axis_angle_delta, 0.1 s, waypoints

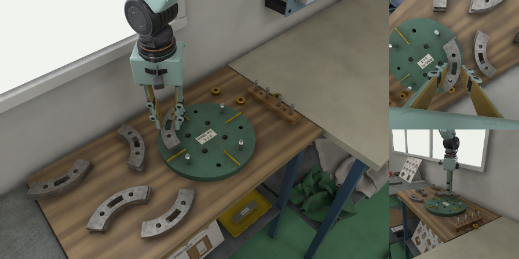R 216 -787 905, 0 -1 -100, 69 -73 1, 41. Base. Camera 554 -224 1585, -41 -53 -74, -76 65 -5

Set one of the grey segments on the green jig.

position: 0.0 0.0 -3.0; rotation: 0.21 -0.12 0.97 0.5; gripper: 0.1
base: -0.1 0.0 0.0
